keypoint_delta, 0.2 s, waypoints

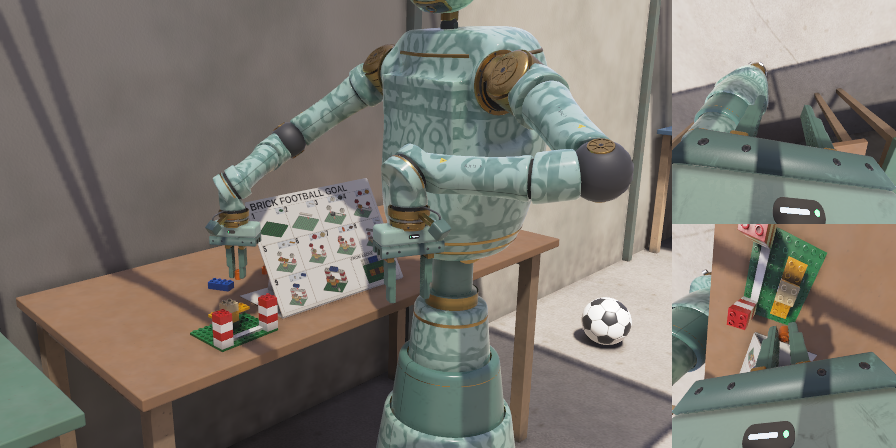R -237 558 1530, 1 100 0, -98 1 20, 14. L 118 442 1102, 1 100 -1, -96 0 -28, 51. Base. Camera 692, 0 28 96, 100 1 0

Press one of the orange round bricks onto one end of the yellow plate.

R507531496494501501508501500 L500500500499500501500500500 B500500501
